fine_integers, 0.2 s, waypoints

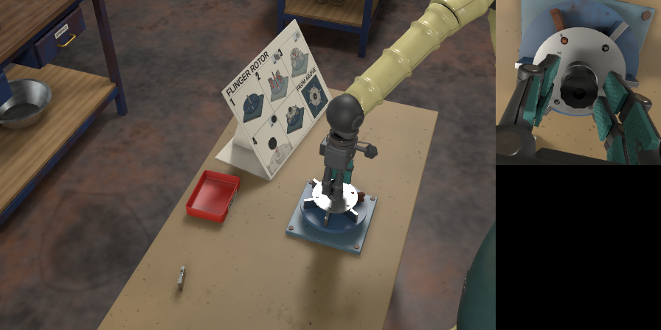R 552 -124 949, 0 0 -100, 12 99 0, 50. Base. Camera 362 902 2030, 28 -66 -70, -93 -37 -2
55229,-12372,94923,-1884,-31337,10,4985,0,0,0

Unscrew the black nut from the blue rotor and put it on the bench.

55213,-12307,94886,-14831,-27650,13,4986,62,3,-5
